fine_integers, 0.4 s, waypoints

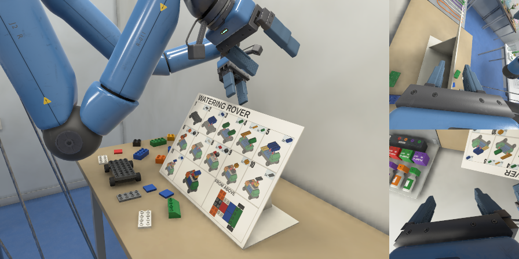R 551 -249 411, 81 -6 -58, -25 86 -44, 94. L 607 -8 285, -17 -75 -64, -84 -23 49, 45. Base. Camera 247 -734 449, 29 90 -32, 95 -30 3
55109,-24893,41086,-5401,21459,-3575,9400,60676,-846,28530,19529,-11975,3477,4487,0,0,0

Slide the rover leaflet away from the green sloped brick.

55111,-24891,41077,-5402,21458,-3575,9400,59666,-4698,25639,19413,-11795,3573,4487,2,-6,-3
